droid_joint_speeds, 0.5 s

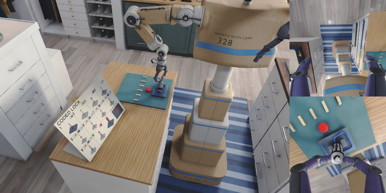R joints 9 89 -103 136 5 -46 -63, 11 -399 124, -1 0 -100, -86 51 1, 24, tips 0 -22 130, 0 18 131. L joints 155 -14 -146 65 -43 85 -97, 396 82 616, 1 0 -100, 0 -100 0, 126, tips 0 75 146, 0 -74 147. Torso joints 737. Base. Camera 1119 -258 1062, -69 -16 -70, -22 98 -1

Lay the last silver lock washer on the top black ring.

[0.00, 0.00, 0.00, -0.01, -0.01, 0.01, 0.01, 0.82, 0.000, 0.000, 0.000, 0.000, 0.002, 0.001, 0.00, 0.00, 0.00, 0.00, 0.00, 0.00, 0.00, 0.00, 0.000, 0.000, 0.000, 0.000, 0.000, 0.000, 0.000, 0.000, 0.000, 0.000]
